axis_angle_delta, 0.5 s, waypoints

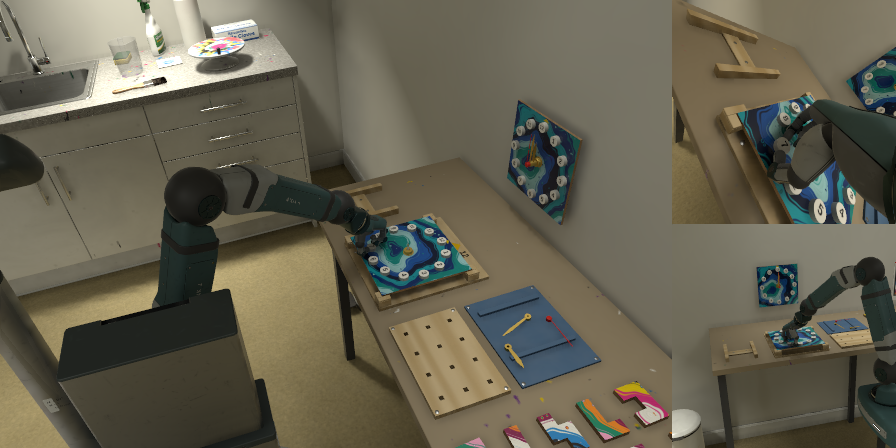R 303 -488 20, 0 0 -100, 44 -90 0, 10, tips 17 29 106, 18 63 108, 6 44 69. Base. Camera -634 -184 872, 77 -18 -61, -29 -95 -9

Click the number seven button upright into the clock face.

position: 0.0 0.0 0.0; rotation: -0.33 0.74 -0.59 0.3; gripper: 1.6; thumb: -0.1 -0.5 0.0; index: 0.0 0.5 0.0; middle: 0.0 0.0 0.0
